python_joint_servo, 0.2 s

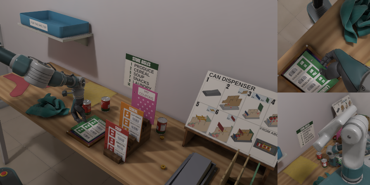R joints 58 51 -90 78 65 -69 -73, 492 -371 39, 16 -71 -68, -27 63 -72, 9, tips 15 35 124, 24 61 125, 7 58 126, -10 43 56, -22 42 51. Torso joints 828. Base. Camera -95 -1371 861, 63 62 -47, 74 -67 10
arm.servo_j([1.006, 0.896, -1.572, 1.367, 1.135, -1.205, -1.280])
arm.gripper.move(0.009)
arm.move_thumb(0.015, 0.035, 0.124)
arm.move_index(0.024, 0.061, 0.125)
arm.move_middle(0.007, 0.058, 0.126)
arm.move_ring(-0.010, 0.043, 0.056)
arm.move_little(-0.022, 0.042, 0.051)
torso.move(0.828)
base.move(0.000, 0.000, 0.000)

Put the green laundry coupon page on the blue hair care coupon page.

arm.servo_j([0.989, 0.919, -1.528, 1.346, 1.259, -1.174, -1.388])
arm.gripper.move(0.010)
arm.move_ring(-0.011, 0.042, 0.056)
arm.move_little(-0.021, 0.041, 0.051)
